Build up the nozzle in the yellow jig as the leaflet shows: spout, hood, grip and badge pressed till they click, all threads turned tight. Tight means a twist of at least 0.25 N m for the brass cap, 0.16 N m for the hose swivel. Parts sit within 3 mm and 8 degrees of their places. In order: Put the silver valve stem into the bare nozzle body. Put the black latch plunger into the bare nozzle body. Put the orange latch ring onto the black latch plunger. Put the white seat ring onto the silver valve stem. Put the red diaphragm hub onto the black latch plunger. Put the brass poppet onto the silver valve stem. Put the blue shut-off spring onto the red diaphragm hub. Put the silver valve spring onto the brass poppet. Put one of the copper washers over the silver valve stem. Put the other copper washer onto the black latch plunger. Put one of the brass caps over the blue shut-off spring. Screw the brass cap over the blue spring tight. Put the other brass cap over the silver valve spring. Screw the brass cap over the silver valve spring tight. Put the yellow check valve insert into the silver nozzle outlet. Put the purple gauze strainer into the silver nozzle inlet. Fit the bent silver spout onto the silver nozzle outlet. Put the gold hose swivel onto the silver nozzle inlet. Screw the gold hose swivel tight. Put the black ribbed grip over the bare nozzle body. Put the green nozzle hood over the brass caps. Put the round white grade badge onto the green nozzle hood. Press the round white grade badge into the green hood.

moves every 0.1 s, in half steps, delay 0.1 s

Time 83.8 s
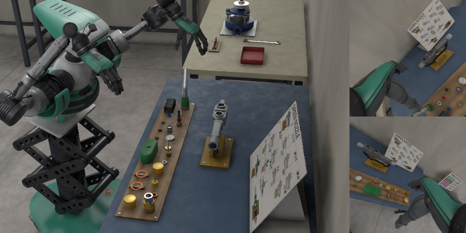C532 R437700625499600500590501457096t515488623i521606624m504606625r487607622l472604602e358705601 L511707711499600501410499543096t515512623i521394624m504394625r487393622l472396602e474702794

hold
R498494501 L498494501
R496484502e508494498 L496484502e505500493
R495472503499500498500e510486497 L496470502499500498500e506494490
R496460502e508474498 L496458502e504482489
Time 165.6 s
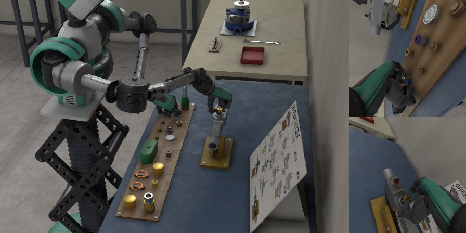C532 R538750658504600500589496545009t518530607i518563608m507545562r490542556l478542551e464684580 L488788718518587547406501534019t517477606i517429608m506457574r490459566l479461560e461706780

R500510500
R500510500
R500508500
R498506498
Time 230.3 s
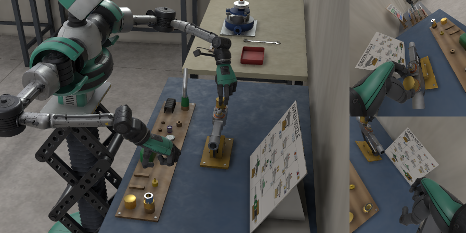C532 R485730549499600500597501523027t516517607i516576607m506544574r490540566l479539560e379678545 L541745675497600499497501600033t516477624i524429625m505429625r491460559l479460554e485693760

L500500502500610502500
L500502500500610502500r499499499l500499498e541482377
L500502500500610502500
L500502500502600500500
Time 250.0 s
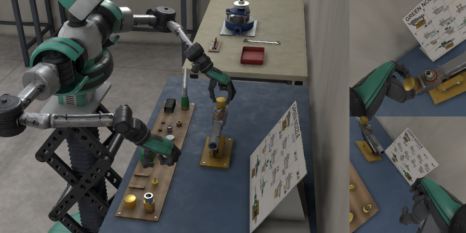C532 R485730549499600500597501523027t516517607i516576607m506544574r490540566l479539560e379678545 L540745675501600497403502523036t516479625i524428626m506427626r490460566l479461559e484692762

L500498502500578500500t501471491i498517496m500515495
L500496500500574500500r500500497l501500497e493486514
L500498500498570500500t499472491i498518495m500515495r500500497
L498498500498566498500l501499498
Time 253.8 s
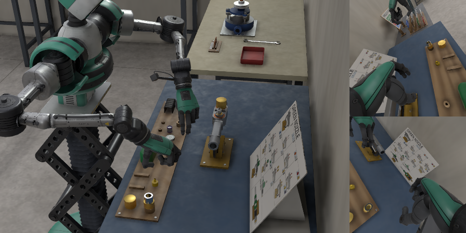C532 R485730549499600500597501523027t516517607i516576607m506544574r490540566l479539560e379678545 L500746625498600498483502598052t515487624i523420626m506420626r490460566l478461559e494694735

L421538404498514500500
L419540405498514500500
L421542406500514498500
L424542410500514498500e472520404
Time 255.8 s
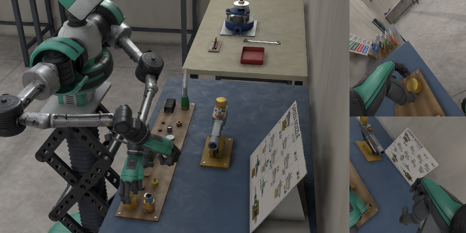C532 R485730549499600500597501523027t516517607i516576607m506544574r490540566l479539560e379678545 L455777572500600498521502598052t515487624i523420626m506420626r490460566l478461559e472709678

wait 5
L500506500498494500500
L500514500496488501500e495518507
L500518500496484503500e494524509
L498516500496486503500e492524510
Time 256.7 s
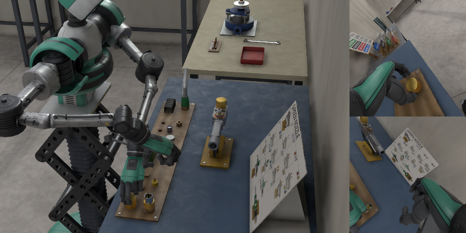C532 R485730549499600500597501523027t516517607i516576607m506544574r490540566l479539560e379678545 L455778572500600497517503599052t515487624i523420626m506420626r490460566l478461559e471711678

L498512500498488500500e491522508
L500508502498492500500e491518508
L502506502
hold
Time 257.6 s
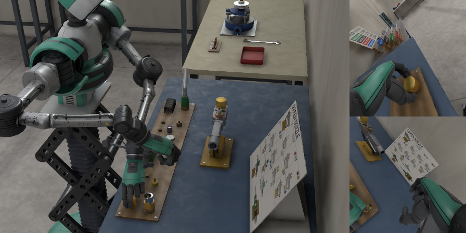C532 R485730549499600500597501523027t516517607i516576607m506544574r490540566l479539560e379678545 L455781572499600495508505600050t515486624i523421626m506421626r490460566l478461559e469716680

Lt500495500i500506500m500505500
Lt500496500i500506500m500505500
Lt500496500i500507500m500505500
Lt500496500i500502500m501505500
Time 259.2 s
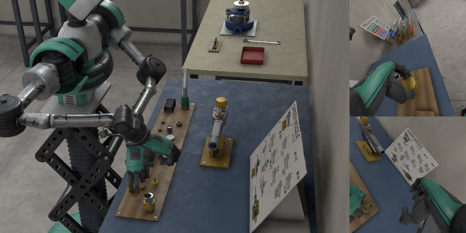C532 R485730549499600500597501523027t516517607i516576607m506544574r490540566l479539560e379678545 L460770578500600494481505598034t515480624i524430626m506431625r491460559l479460553e473718687

L572436581502450502500e546482562
L575440584502452502500e539484561
L577444586502454500500t503482496r500499499l500499499e532488563
L578448588502454500500e527490562
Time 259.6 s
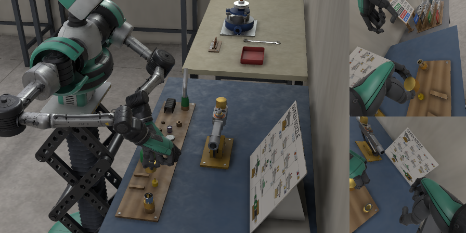C532 R485730549499600500597501523027t516517607i516576607m506544574r490540566l479539560e379678545 L475757595501600495448505585034t515479624i524430626m506431625r490459557l478459552e481716700

L580450587502456502500e525486560
L580454589502458502500i498511497r500498499
L582454589504458501500
L582458589504458501500
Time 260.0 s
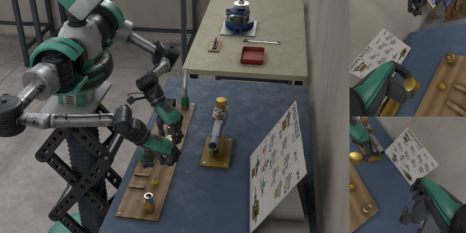C532 R485730549499600500597501523027t516517607i516576607m506544574r490540566l479539560e379678545 L491747613502600496424504565034t516479624i524430626m506431625r490458556l478458551e486714713

L584460587502458502500
L584462589502458500500e513480550
L584464587502456500500e512476547
L583468583502456502500
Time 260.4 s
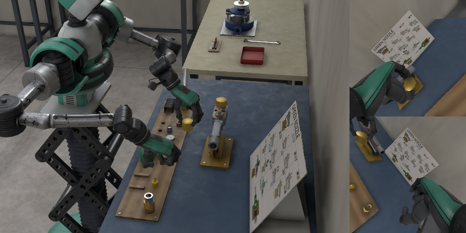C532 R485730549499600500597501523027t516517607i516576607m506544574r490540566l479539560e379678545 L509739631503600498408504539034t516480624i524430626m506431625r490457556l478458551e489712724

L577474576502460502500
L570480569502462502500
L562484562502462500500
L557488557502462500500
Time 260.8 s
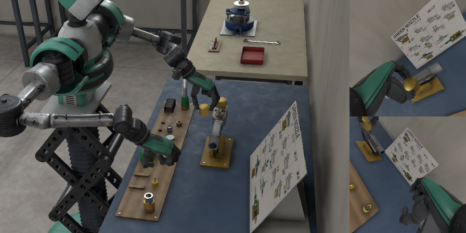C532 R485730550499600500597501523027t516517607i516576607m506544574r490540566l479539560e379678545 L526734648502600499400502507034t516480624i524430626m506431625r490457556l478458551e490708732

L549494549502464500500
L544498542502466500500
L536506533500466500500e503492495
L528510525500468500500
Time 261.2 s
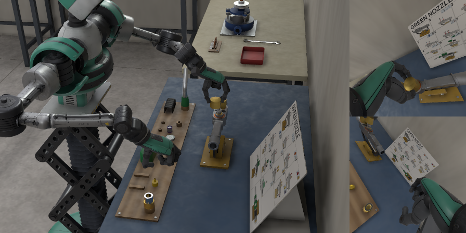C532 R485730550499600500597501523027t516517607i516576607m506544574r490540566l479539560e379678545 L535733656502600501401503485034t516480624i524430626m506431625r490457556l478458551e490707733

L515514513500476500500
L505516505502484500500
L500510502502492500500
hold
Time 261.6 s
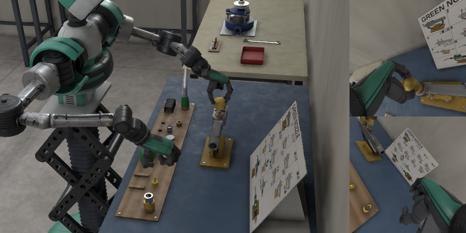C532 R485730549499600500597501523027t516517607i516576607m506544574r490540566l479539560e379678545 L538736658502600501405503469034t516480624i524430626m506431625r490457556l478458551e490707731

hold
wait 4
L500500500498500498500
L500504502495498497500
L498508502
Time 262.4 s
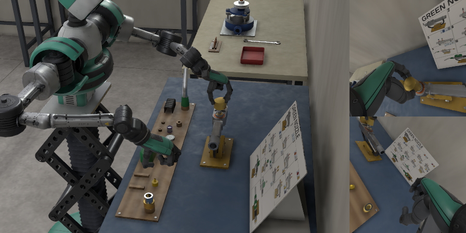C532 R485730549499600500597501523027t516517607i516576607m506544574r490540566l479539560e379678545 L538737658503600501405503469034t516480624i524430626m506431625r490457556l478458551e490708731

L498510502498500498500
L500510500
L500510500
L500510500
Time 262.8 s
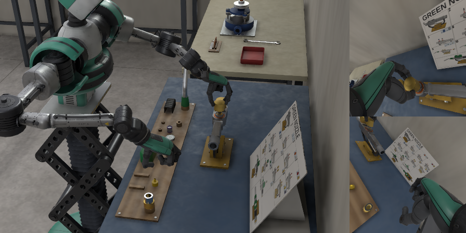C532 R485730550499600500597501523027t516517607i516576607m506544574r490540566l479539560e379678545 L538739659504600499405503469034t516480624i524430626m506431625r490457556l478458551e489709732

L500510500
L500510500
L500510500
L498510500
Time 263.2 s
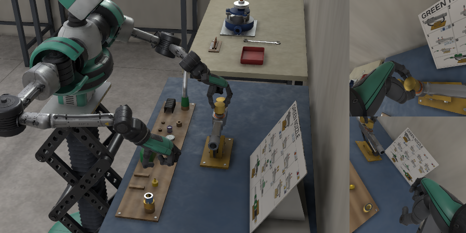C532 R485730549499600500597501523027t516517607i516576607m506544574r490540566l479539560e379678545 L538741659504600499405503469034t516480624i524430626m506431625r490457556l478458551e489710732

L498510500t501482496i499510498
L500508500
L500506500
L500504500
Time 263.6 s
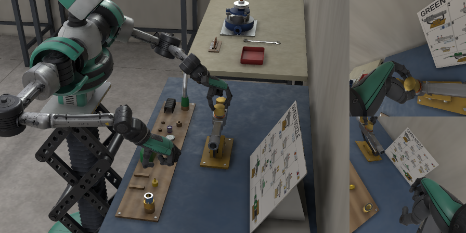C532 R485730549499600500597501523027t516517607i516576607m506544574r490540566l479539560e379678545 L538743659504600499405503469034t515479624i524430626m506431625r490457556l478458551e488711732

hold
hold
L500500500500516500500t502474492i498514496m499511496
L500500502500538500500t503469490i498517495m499513495
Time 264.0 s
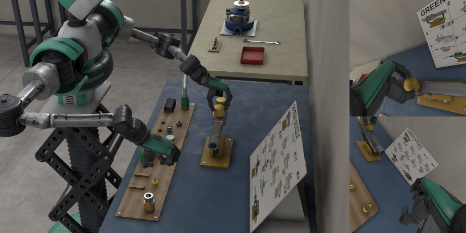C532 R485730549499600500597501523027t516517607i516576607m506544574r490540566l479539560e379678545 L538744659504600499405504470034t515480624i524430626m506431625r490457556l478458551e488711734

L500500502500568500500t503467489i498518495m500514495e492486567
L500498502500594500500
L500498502500608500500
L500500502500610500500
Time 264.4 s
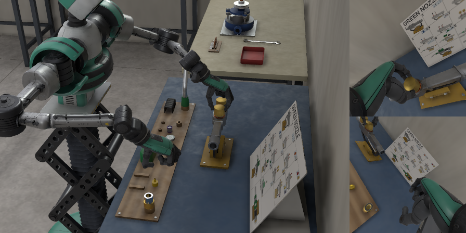C532 R485730549499600500597501523027t516517607i516576607m506544574r490540566l479539560e379678545 L538744659503600498401503512033t515479624i524430626m506431625r490457556l478458551e487709744

L500500502500608500500
L500500502500606500500e498468531
L501500504500602500500
L501500504500600500500
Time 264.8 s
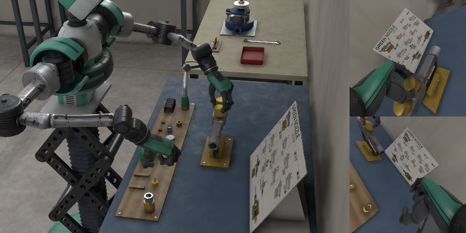C532 R485730549499600500597501523027t516517607i516576607m506544574r490540566l479539560e379678545 L538744658501600497437503578033t515478624i525430626m506431625r490457556l478458551e485704754

L501500504500602500500t503469490i497520494m499515495
L501500504500608502500
L501500504500610502500
L499502504500610500500
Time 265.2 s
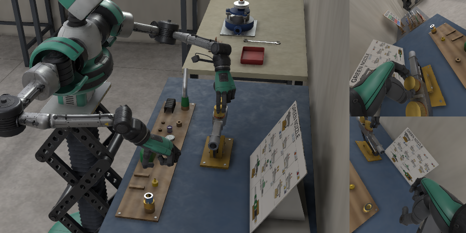C532 R485730549499600500597501523027t516517607i516576607m506544574r490540566l479539560e379678545 L538744658498600497505503600033t516478624i525429626m506430625r490457556l478458551e489702746

L499502504500610500500e532460381
L499502504502608502500
L499502504502580502500
L499500506502540500500
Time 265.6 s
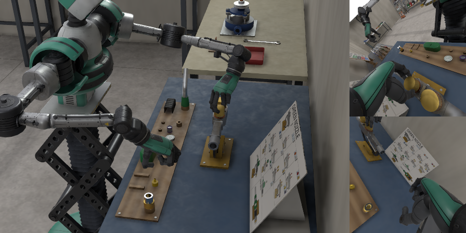C532 R485730549499600500597501523027t516517607i516576607m506544574r490540566l479539560e379678545 L538744658496600498573504568032t515477624i525429626m506430625r490457556l478458551e495696722

hold
hold
Lt505471491i497519495
L501502504504498499500t503486497i498509498m500507498
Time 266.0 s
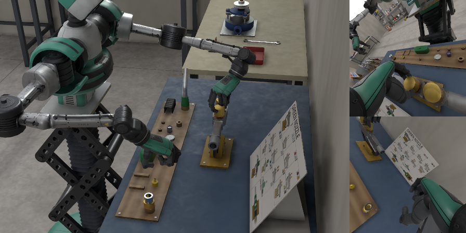C532 R485730549499600500597501523027t516517607i516576607m506544574r490540566l479539560e379678545 L538744658496600498584504554032t514478624i525430626m506430626r490457556l478458551e495693715

L503502503502488500500t501500500i501500500m500501500
L503502505502454500500t500501500i500499500m500499500
L504502507500418500500t500501500i500499500m500498500e492534618
L502500508500394500500t500502500i499498500m500498500e480534639
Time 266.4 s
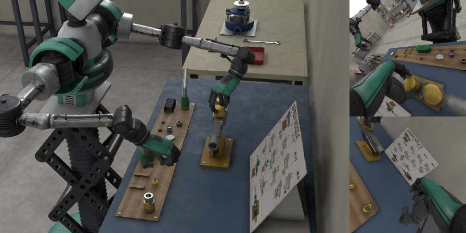C532 R485730549499600500597501523027t516517607i516576607m506544574r490540566l479539560e379678545 L538744658497600499571503570036t514479624i525427626m506428626r490457556l478458551e494697727

L499500506498388502500t500504500i499498500m500498500e470524631
L499498504498388500500t501506500i499495499m500495499r500501502l500500502
L498498500498392500500t501504500i499496499r500502506l501502505
L498496498496396501500i499497499m501497499r500502504l501503505
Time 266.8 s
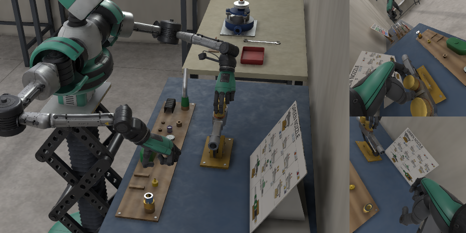C532 R485730550499600500597501523027t516517607i516576607m506544574r490540566l479539560e379678545 L538745659498600498502502600046t515483624i525422626m506423626r490458557l478458552e488700750

L496496499496400501500i499500500m501500500r500503504l501502505
L496498499498402500500i500502500r500502503l500500503e487506523
L496498499498400500500i500502500r500501503l500500502
L497500496500398500500t500499500r500500502l500500502
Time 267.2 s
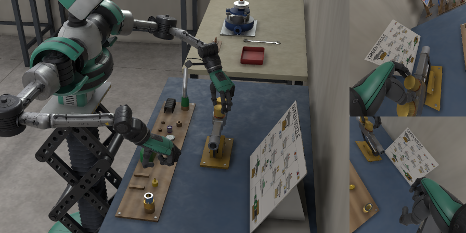C532 R485730550499600500597501523027t516517607i516576607m506544574r490540566l479539560e379678545 L538744659500600497443503582048t515485624i524421625m506422625r490461562l479460557e486700756

L499498496500394500500r500500502
L499500496500390500500
L500498498500388500500r500499501l500501501
L498500498502404500500r500499501e520514412
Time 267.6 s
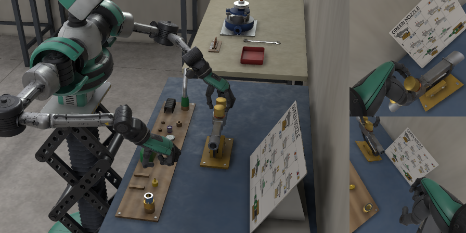C532 R485730550499600500597501523027t516517607i516576607m506544574r490540566l479539560e379678545 L537744659502600497402503522047t515484624i524422625m507422625r490461565l479460559e487705748

L498500498502444500500
hold
L500500502502496502500
hold
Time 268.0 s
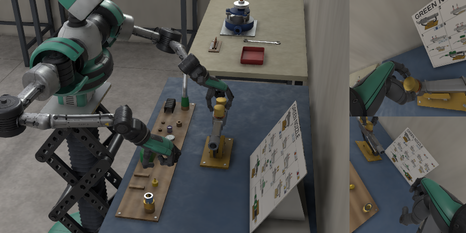C532 R485730549499600500597501523027t516517607i516576607m506544574r490540566l479539560e379678545 L537744658504600498403504478047t515484624i524422625m507422625r490460566l478461560e490707737

hold
L500500500500502500500t500496500i500504500m500505500
Li500505500
L500500502500506500500t500496500m500505500
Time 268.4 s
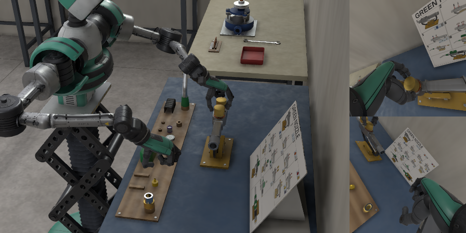C532 R485730549499600500597501523027t516517607i516576607m506544574r490540566l479539560e379678545 L537744659504600499403504478043t515482624i524424625m507424625r490460566l478461560e490707736

L500500500500516500500t500496500i500505500m500505500
L500500502500550500500t500501500i500505500m500505500
L500500502500586500500m500502500
L499498504500606500500t500493499i500502500m500503499l501500499e479476586
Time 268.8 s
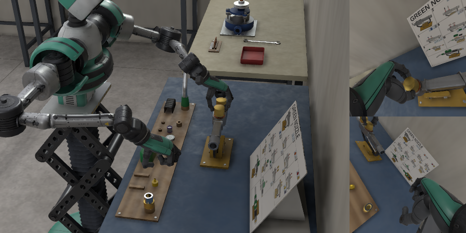C532 R485730549499600500597501523027t516517607i516576607m506544574r490540566l479539560e379678545 L537744658504600499400503493037t516481624i524428625m506429626r490460566l478461560e489706740

L498498502500610500500t501481496i499508498m500508497r500500498l501499498
L498498500500606500500t502470492i498514496m499513495r500500497l501500497
L500498500498600500500t502471491i498517495m499514494l501500497e494472532
L500498500498596500500t502471491i498519495m499516494r500500497l501500497
